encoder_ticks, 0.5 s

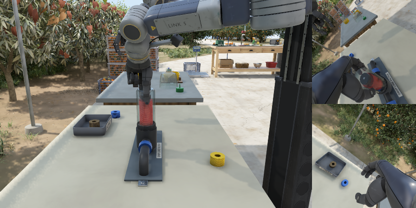R joints 76 96 -87 109 66 -70 59, 489 -349 296, -1 0 -100, 94 -35 -1, 50, tips 15 14 124, 24 79 125, 6 80 125, -10 40 66, -21 40 59. L joints 19 81 -92 61 118 -70 -73, 517 5 186, 0 0 -100, 30 95 0, 53, tips 22 -13 124, 23 -82 126, 3 -79 126, -10 -43 56, -22 -42 51. Torso joints 690. Base. Camera 718 706 369, -31 -91 -27, -95 32 -1
2908,3143,1063,3286,2799,1248,2719,50,15,14,124,24,79,125,6,80,125,-10,40,66,-21,40,59,2266,2971,999,2744,3396,1254,1215,53,22,-13,124,23,-82,126,3,-79,126,-10,-43,56,-22,-42,51,690,0,0,2048

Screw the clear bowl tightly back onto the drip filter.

2908,3144,1064,3286,2800,1247,2718,50,15,14,124,24,79,125,6,80,125,-10,40,66,-21,40,59,2268,3027,1012,2755,3431,1220,1238,80,16,0,125,23,-95,126,5,-93,126,-10,-41,62,-21,-40,57,689,0,0,2048
